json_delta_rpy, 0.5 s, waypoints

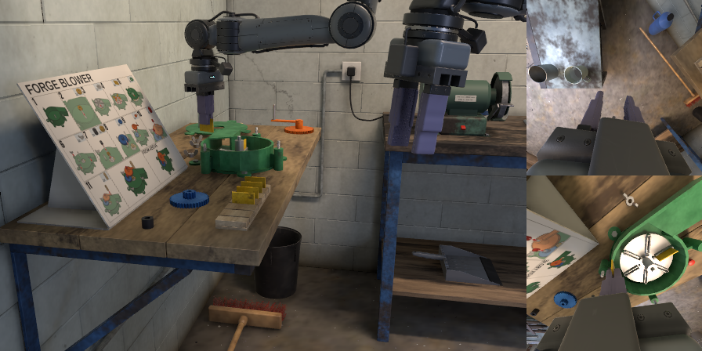R 380 -482 979, 0 0 -100, -81 -58 0, 2. L 261 242 1072, 12 1 -99, 9 -100 0, 39. Base. Camera 631 791 1217, -29 -91 -29, -95 30 0

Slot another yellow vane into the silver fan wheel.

{"right": {"position": {"x": -59.9, "y": -59.6, "z": -56.7}, "rotation": {"roll": -0.1, "pitch": -0.2, "yaw": -5.2}, "grip": 0.00}, "left": {"position": {"x": -0.4, "y": 0.1, "z": -0.2}}, "base": {"forward": -0.1, "left": 0.0, "turn_left": 0.0}}
